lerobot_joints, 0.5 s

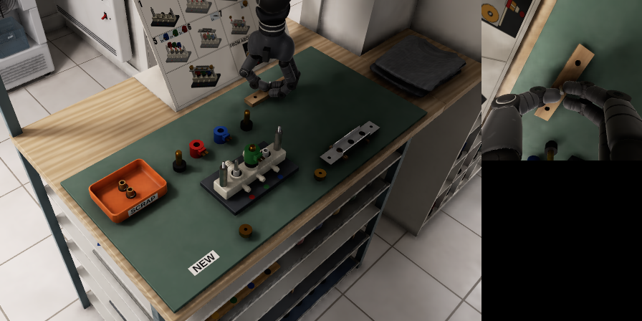R joints 111 29 -127 86 -68 19 -60, 876 -266 23, -1 -5 -100, -92 -40 3, 2, tips 0 -13 158, 15 11 159, -15 14 160. Torso joints 606. Base. Camera 297 534 785, 44 -54 -72, -75 -66 4
{"j1.pos": 111.5, "j2.pos": 29.4, "j3.pos": -127.3, "j4.pos": 85.6, "j5.pos": -67.9, "j6.pos": 19.3, "j7.pos": -60.0, "grip.pos": 2, "thumb_x.pos": 0.0, "thumb_y.pos": -12.6, "thumb_z.pos": 157.8, "index_x.pos": 15.2, "index_y.pos": 11.0, "index_z.pos": 159.5, "middle_x.pos": -15.2, "middle_y.pos": 13.5, "middle_z.pos": 160.3, "t1.pos": 605.9, "forward.pos": 0.0, "left.pos": 0.0, "turn_left.pos": 0.0}

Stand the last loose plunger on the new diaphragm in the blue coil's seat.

{"j1.pos": 112.0, "j2.pos": 29.4, "j3.pos": -127.1, "j4.pos": 85.5, "j5.pos": -68.4, "j6.pos": 19.7, "j7.pos": -60.1, "grip.pos": 0, "thumb_x.pos": 0.0, "thumb_y.pos": -9.2, "thumb_z.pos": 155.7, "index_x.pos": 15.2, "index_y.pos": 7.9, "index_z.pos": 157.6, "middle_x.pos": -15.2, "middle_y.pos": 8.8, "middle_z.pos": 158.1, "t1.pos": 606.0, "forward.pos": 0.0, "left.pos": 0.0, "turn_left.pos": 0.0}
